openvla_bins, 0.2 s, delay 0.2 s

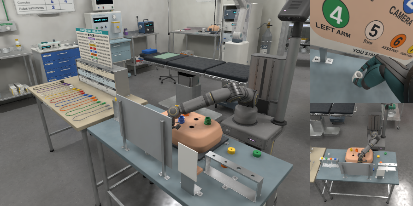R 22 249 1179, 11 99 7, -98 12 -18, 9, tips 13 25 104, 13 55 105, 5 37 58. Base. Camera 757, -4 -91 -40

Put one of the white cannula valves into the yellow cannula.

138 96 147 128 123 126 0 128 128 128 128 128 128 128 128 127 128 128 128
